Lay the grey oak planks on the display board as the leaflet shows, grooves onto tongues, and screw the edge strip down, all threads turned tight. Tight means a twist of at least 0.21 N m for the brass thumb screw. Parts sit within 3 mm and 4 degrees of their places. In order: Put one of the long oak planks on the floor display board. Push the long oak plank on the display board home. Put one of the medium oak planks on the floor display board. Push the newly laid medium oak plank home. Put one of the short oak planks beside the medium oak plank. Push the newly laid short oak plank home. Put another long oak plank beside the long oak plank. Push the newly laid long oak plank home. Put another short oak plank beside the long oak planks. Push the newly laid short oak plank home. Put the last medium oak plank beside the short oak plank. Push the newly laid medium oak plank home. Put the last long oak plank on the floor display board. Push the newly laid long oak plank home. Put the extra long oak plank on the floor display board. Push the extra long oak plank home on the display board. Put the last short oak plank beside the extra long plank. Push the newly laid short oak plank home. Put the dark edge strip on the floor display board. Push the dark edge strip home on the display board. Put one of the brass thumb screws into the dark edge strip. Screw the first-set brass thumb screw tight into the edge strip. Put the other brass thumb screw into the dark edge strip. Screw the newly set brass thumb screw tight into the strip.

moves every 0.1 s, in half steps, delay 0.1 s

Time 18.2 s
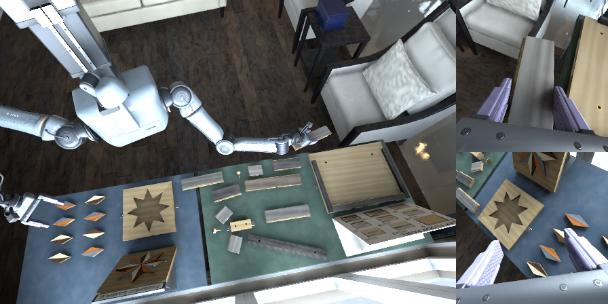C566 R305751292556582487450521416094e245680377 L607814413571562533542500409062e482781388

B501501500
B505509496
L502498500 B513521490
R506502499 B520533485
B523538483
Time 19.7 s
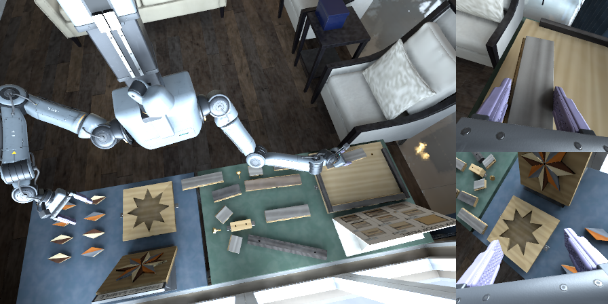C566 R336751295554582480440521422094e286680387 L650813377575562524531500405062e522781368

B505511495
B511523490
B516536484
B518540482
B516535484
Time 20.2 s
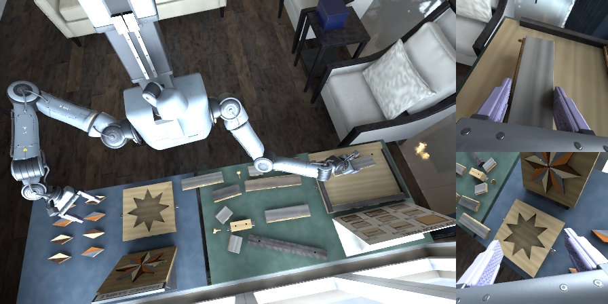C566 R346751297553582478437521425094e301680391 L664813365576561521526500404062e536781361

B510522490
B505510495
B505512495
B509526489
B514538483
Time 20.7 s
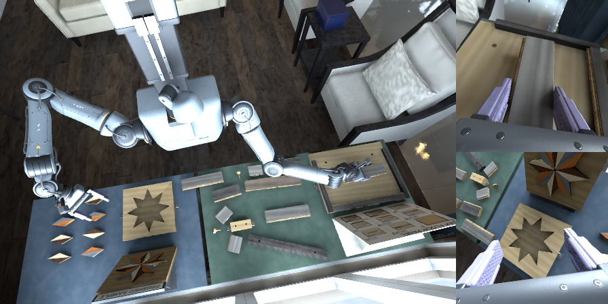C566 R353751298552582476434520428094e314680393 L673815355576562518523500403062e547781356

B516541482
B513535485
B508521491
hold
hold
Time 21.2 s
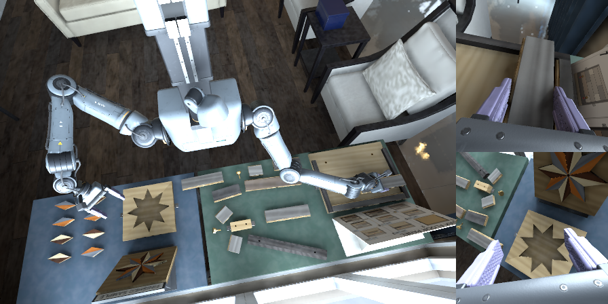C566 R367751300551582473431521431094e330680397 L689813342577562514518500402062e562781348

hold
hold
hold
hold
hold
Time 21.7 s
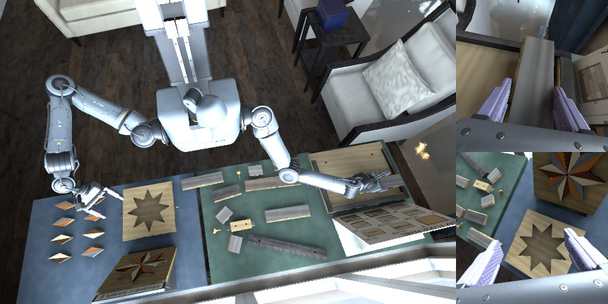C566 R366751300551582474431521431094e329680397 L688814343577562514518500402062e561781349

hold
hold
L508522494
L515546489
L511552490500502500500
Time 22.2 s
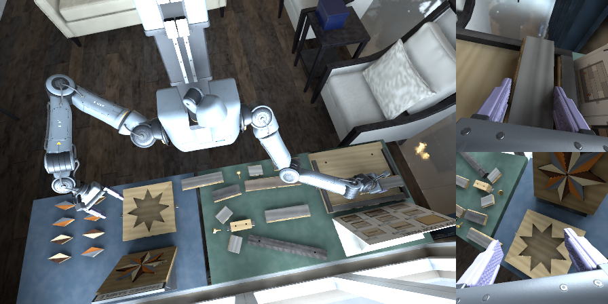C566 R366751300551582474431521431094e329680397 L690819341577562515519500402062e563780349

L506548495e503494496
L508530498e506490493
L511510499
L510500502
hold
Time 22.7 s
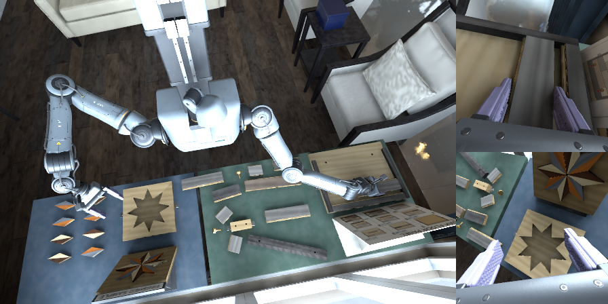C566 R365751300551582473431520431094e329680397 L691826341577562514518500402062e564779348

hold
L507500501499500498510
hold
hold
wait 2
L500500500500500500500
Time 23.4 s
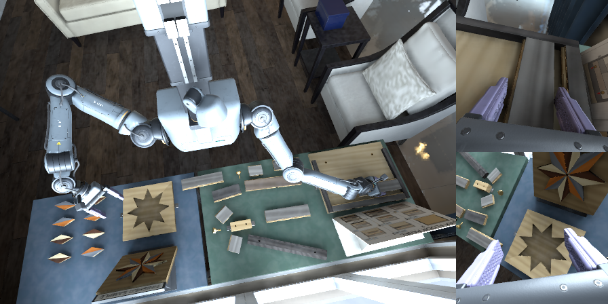C566 R366751300551582474431521430094e329680397 L693826341578561514518500402072e565779349

L497498499
L499478498
L500458504
L493466528
L486484555
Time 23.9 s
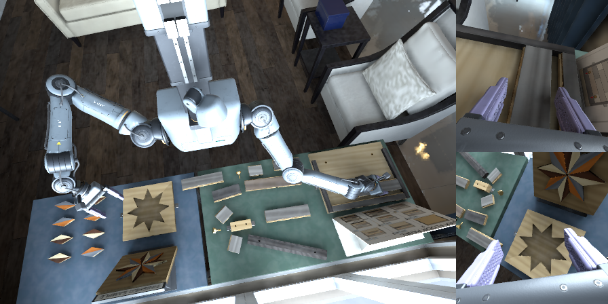C566 R366751299551582473431521431094e329680397 L692820343578562514518500402072e563779348

L477498584
L474504591e468544535
L484518565
L494532529
L500530504
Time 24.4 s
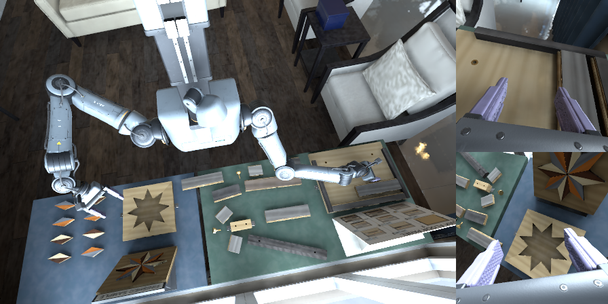C566 R366751300551582474431521431094e329680397 L687823361578562514518500402072e557788354

L501522493
L506512480
L510504469
L510500469
L507498477
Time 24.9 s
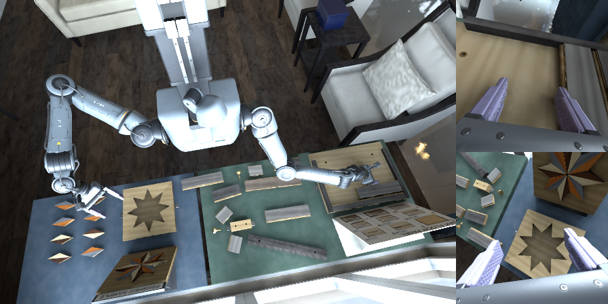C566 R366751300551582474431521431094e329680397 L689826356578562514518500402072e559786353

L503498488
L501500493
L500500496
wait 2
L500500504
L497494512
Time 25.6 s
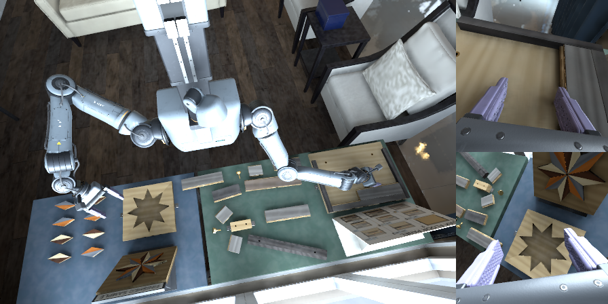C566 R366751300551582474431521431094e329680397 L689826354578562514518500402072e559785352

L495466518e494506507
L496442515e499498498
L500454509e500480471
Le499466450
Le501458445
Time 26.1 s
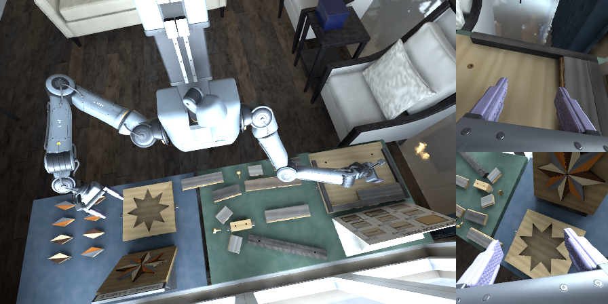C566 R366751300551582474431521431094e329680397 L688817357578562514518500402072e558782347

Le503452446
Le505448449
Le508446452
L500500500e511444457
Le513440463
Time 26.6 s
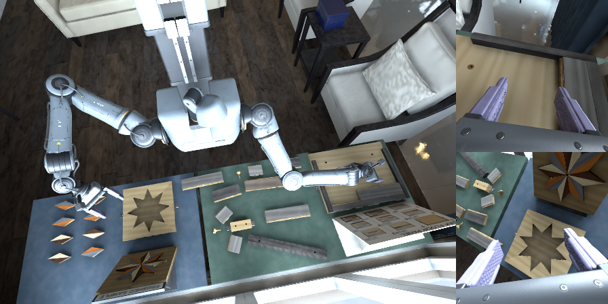C566 R366751300551582474431521430094e329680397 L688817357578562514518500402072e560767333

Le518436467
Le520436473
L489492505500500500506e508444474
L460472523e478462468
L433464536500502500500
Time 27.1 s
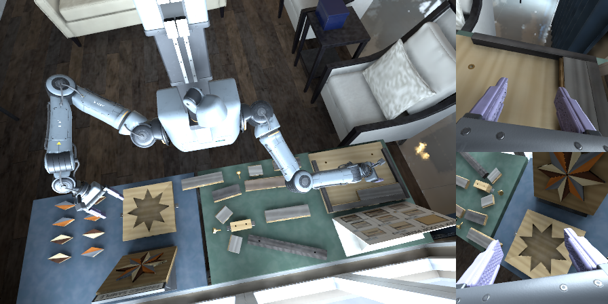C566 R366751300551582473431521431094e329680397 L686815358578561514518500402072e561752325

L420480542
L415498544
L413504545500502500500
L413504545
L415504544
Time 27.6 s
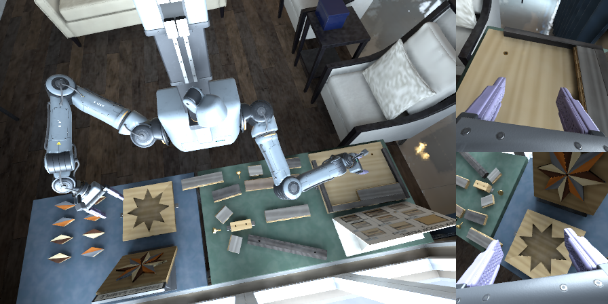C566 R366751300551582474431521431094e329680397 L663812370578561512516500401078e545754318

L415504544
L415504544500502500500
L415502544
L415502544500502500500
L420504542
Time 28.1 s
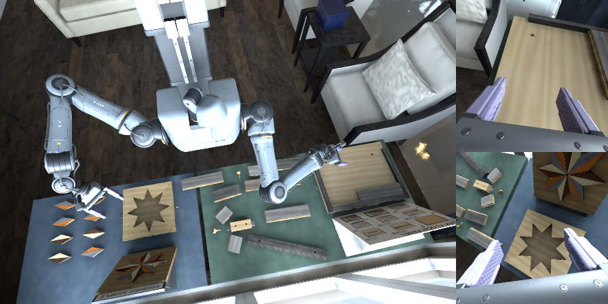C566 R366751300551582474431521431094e329680397 L639813383578561511514500401078e530758317

L433504536
L454502524
L479502512
hold
hold
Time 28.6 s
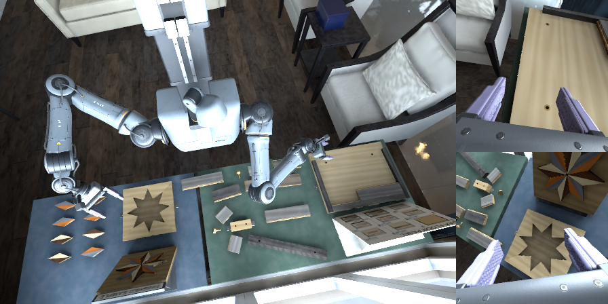C566 R366751300551582474431521431094e329680397 L626813389578561511514500401078e523761318

hold
B500498500
B500489500
B500476500
L492504497501502502500 B500463499
